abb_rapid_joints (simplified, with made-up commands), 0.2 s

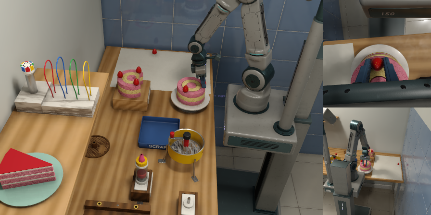R joints 25 12 8 143 -11 39 -12, 289 -93 980, -24 -2 -97, -9 100 0, 27. Torso joints 582. Base. Camera 295 1381 2095, 10 -74 -66, -99 -16 3
MoveAbsJ [25.1,11.8,8.4,143.2,-11.0,39.0,-12.4], v10, fine, tool0;
g_MoveTo 26.6;
Set_torso [581.9];
Set_base [0.0,0.0,0.0];

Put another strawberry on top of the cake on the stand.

MoveAbsJ [25.1,11.9,8.3,143.2,-11.1,38.8,-12.4], v10, fine, tool0;
g_MoveTo 41.6;
